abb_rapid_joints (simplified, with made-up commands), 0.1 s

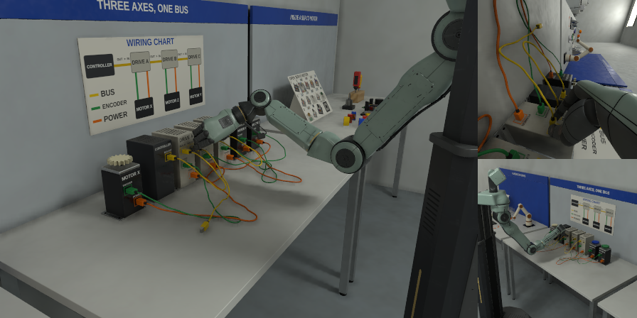R joints -50 29 87 45 -71 -111, 432 639 145, 45 68 -58, -83 56 2, 3, tips 20 39 148, 22 69 151, 8 54 75, -14 52 68. Torso joints 614. Base. Camera -804 575 521, 94 -6 -32, -6 -100 0
MoveAbsJ [-49.8,29.2,87.4,45.3,-71.4,-111.2], v10, fine, tool0;
g_MoveTo 3.2;
Set_thumb [20.0,39.3,148.3];
Set_index [21.6,69.1,150.6];
Set_middle [8.2,54.0,75.3];
Set_ring [-13.7,52.1,67.5];
Set_torso [614.0];
Set_base [0.0,0.0,0.0];

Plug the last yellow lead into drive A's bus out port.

MoveAbsJ [-49.8,29.4,87.0,45.3,-71.1,-111.4], v20, fine, tool0;
g_MoveTo 0.0;
Set_thumb [21.0,55.8,143.3];
Set_index [24.5,51.6,144.6];
Set_ring [-13.7,52.1,67.6];
Set_base [-0.2,0.0,0.0];
